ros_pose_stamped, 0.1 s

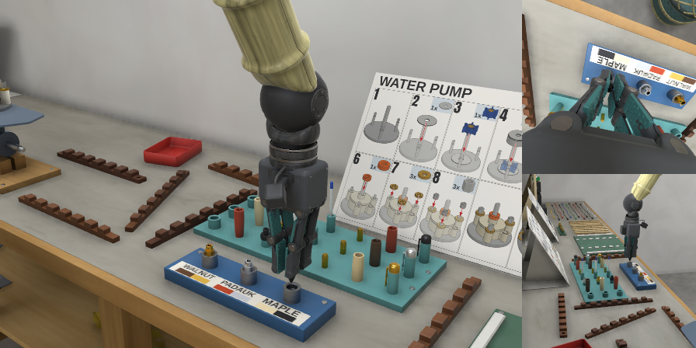R 717 -332 90, 0 0 -100, -17 98 0, 9. Base. Camera 185 -852 509, 63 69 -37, 74 -67 0
pose: {position: {x: 0.7170, y: -0.3318, z: 0.0900}, orientation: {x: -0.088, y: 0.996, z: -0.001, w: 0.002}}
gripper: {position: 0.0094}
base: {forward: 0.0000, left: 0.0000, turn_left: 0.000}

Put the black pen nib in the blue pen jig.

pose: {position: {x: 0.7165, y: -0.3328, z: 0.0846}, orientation: {x: -0.088, y: 0.996, z: -0.001, w: 0.002}}
gripper: {position: 0.0000}
